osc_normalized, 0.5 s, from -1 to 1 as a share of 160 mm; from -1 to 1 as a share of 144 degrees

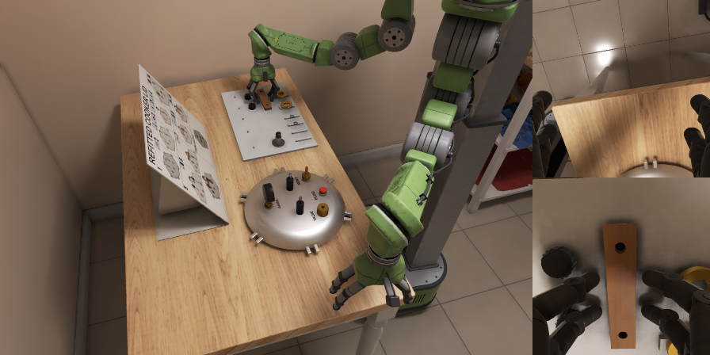R 444 -405 796, 0 0 -100, -99 -11 0, 39, tips 18 -28 146, 18 28 146, -18 28 146, -18 -28 146. L 356 552 938, 0 -1 -100, 100 -8 0, 126, tips 18 74 147, 18 -74 147, -18 -74 147, -18 74 147. Base. Camera 613 937 1730, -8 -69 -72, -99 15 -3

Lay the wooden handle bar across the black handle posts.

[-0.002, 0.001, -0.003, 0.000, 0.000, 0.000, 0.65, 0.000, 0.052, 0.000, 0.000, -0.046, 0.002, 0.000, -0.052, -0.003, 0.000, 0.048, 0.000, 0.000, 0.000, 0.000, 0.000, 0.000, 0.000, -1.00, 0.000, 0.000, 0.000, 0.000, 0.000, 0.000, 0.000, 0.000, 0.000, 0.000, 0.000, 0.000, 0.000, 0.000, 0.000]
